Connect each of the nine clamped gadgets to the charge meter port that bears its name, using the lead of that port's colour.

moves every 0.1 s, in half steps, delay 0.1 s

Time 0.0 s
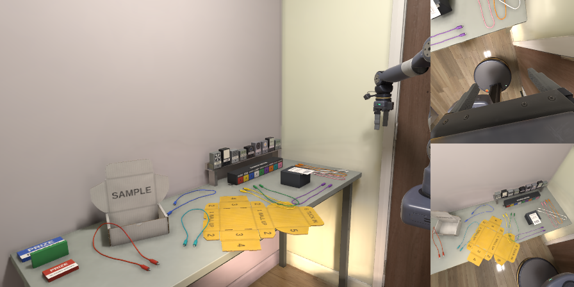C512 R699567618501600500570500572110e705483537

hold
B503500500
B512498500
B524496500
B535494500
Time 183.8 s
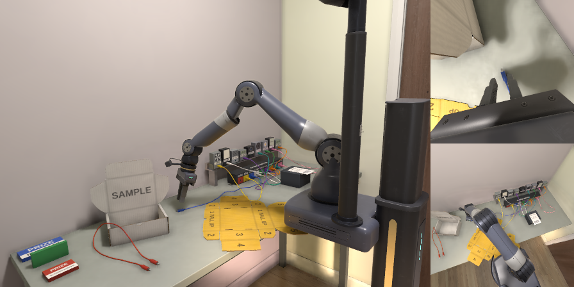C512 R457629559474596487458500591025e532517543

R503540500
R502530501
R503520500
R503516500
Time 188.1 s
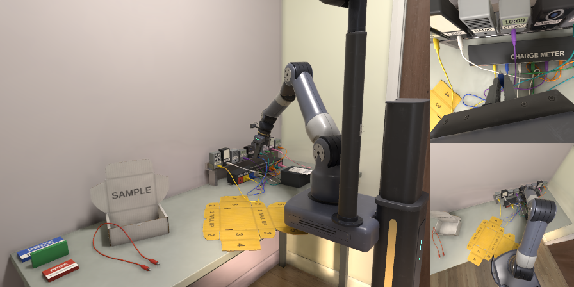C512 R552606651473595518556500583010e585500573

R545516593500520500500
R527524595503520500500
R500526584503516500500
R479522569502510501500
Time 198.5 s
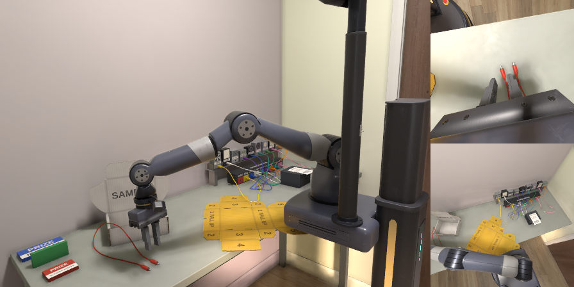C512 R447626464508599494440500420025e519539491

R502498501
hold
R500506500
R498520499
R498536499500498500500
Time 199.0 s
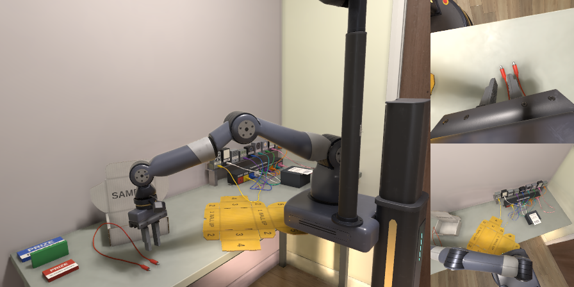C512 R447627464508599494440500420025e519540491

R498546499
R498542499
R500534500
R503524500
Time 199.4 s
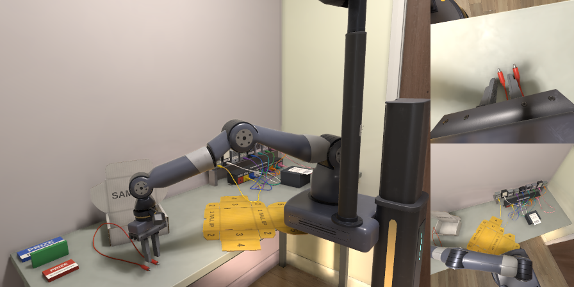C512 R446637464508599494441500419025e517547490

R503518500
R502510501
R502504501
R502502501502500501475
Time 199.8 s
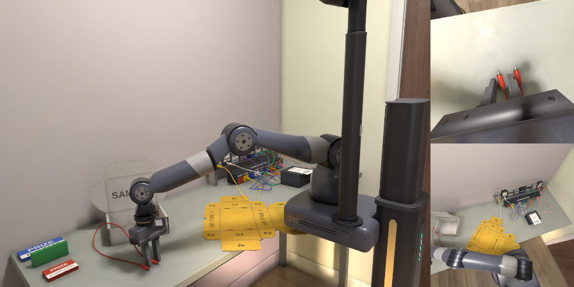C512 R446640464508599494441500419025e517549490

hold
hold
hold
hold
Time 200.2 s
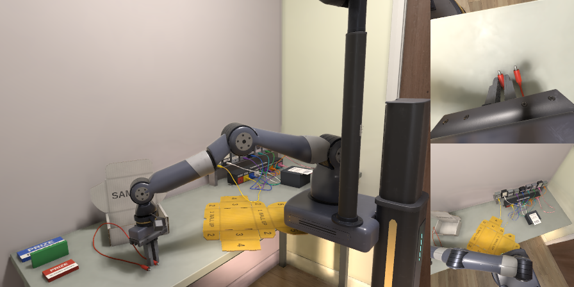C512 R446640464508600495441500419010e517549489

hold
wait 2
R502480501
R503454500499500502500
R506426499498506506500
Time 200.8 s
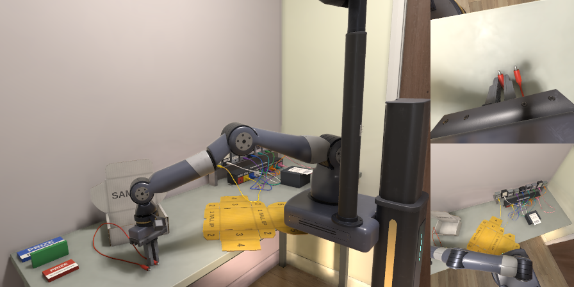C512 R446639464508600495441500419010e517548490

R508412499497514510500
R511398496496522515500
R515396494494526518500
R516396495493528520500
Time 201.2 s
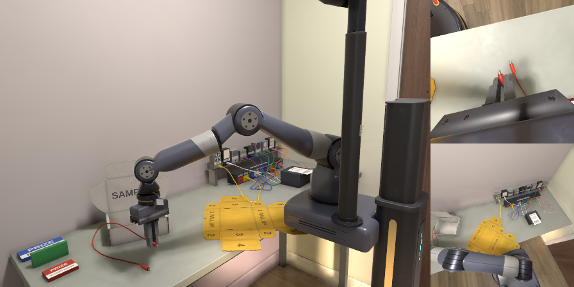C512 R447621463500600492434494425010e523530491

R516400495493528520500
R515402494492528521500
R515404494490528520500
R516404495488530519500
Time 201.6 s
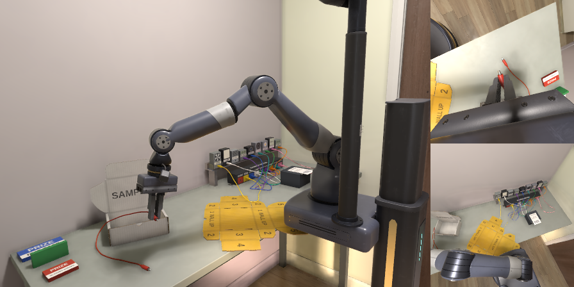C512 R451596461480597488420476444010e539506494

R518408499487530518500
R524412505487530518500
R529418514486530515500
R535424523485530514500
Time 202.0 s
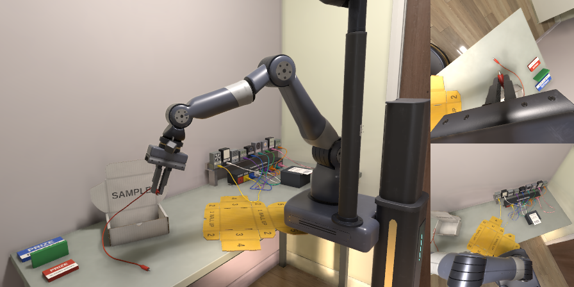C512 R455577462464592485414461466010e554493498

R541432533486530512500
R548442543486532509500
R555448553487534508500
R562456564486534505500
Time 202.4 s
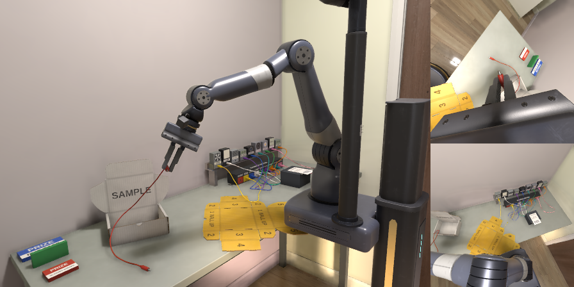C512 R464563469452587485413451492010e571483505

R568464570486534502500
R571472575487534500500
R572474578487534500500
R572474581487534500500
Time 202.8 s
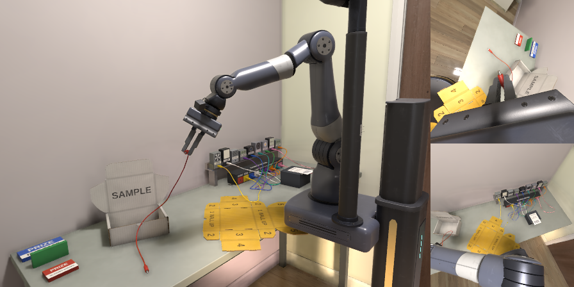C512 R477556482447584488415449516010e585479511

R570476580487534500500
R570480580487536500500
R570484580488536499500
R569488581490534497500
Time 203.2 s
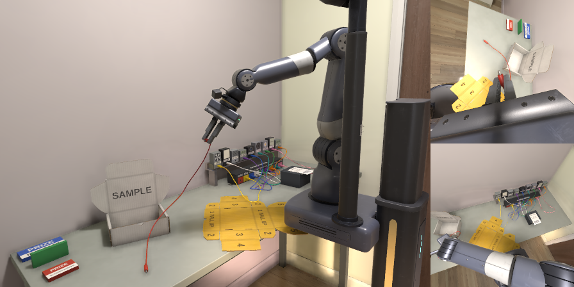C512 R492551499444583494424451543010e605477516

R568492583490536497500
R568496583491536496500
R565500583492536494500
R562504581493536492500
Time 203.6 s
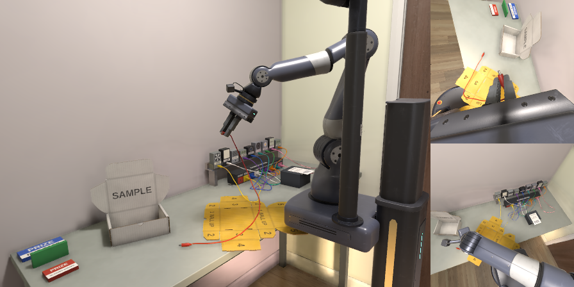C512 R507550517445583502438457565010e621479515

R562508581495536494500
R559510581496536492500
R561512583496538492500
R559510581498538493500
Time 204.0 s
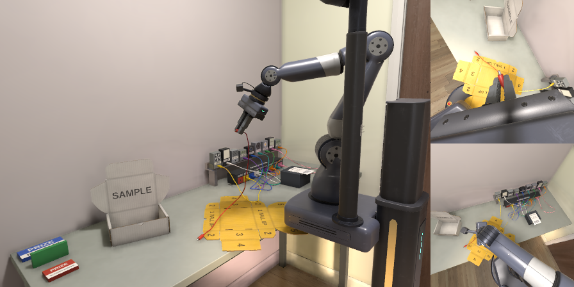C512 R521551534450586512456463582010e630482509

R561510583499538494500
R559510581500538497500
R559512581500538497500
R561512583501536498500
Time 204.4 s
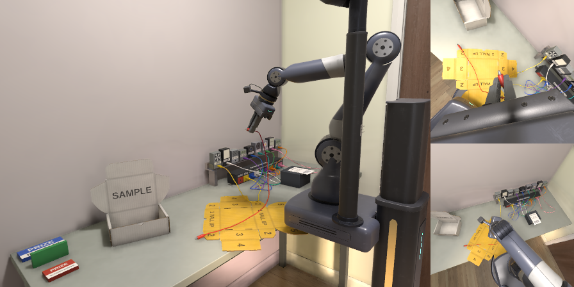C512 R535554553459588524483466593010e631484498

R561510583501536498500
R560512584502538501500
R557514585502538501500
R550522587500538503500
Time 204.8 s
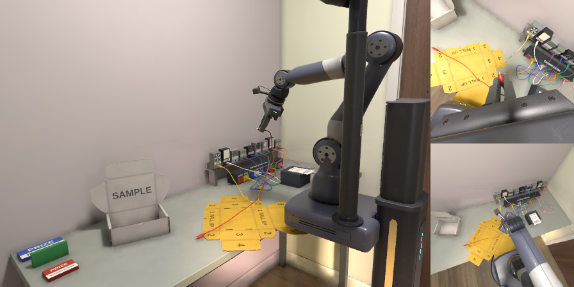C512 R547556568465588534506466594010e627484492

R545530591498538503500
R534544592495536504500
R519554592492534504500
R503568590489530504500
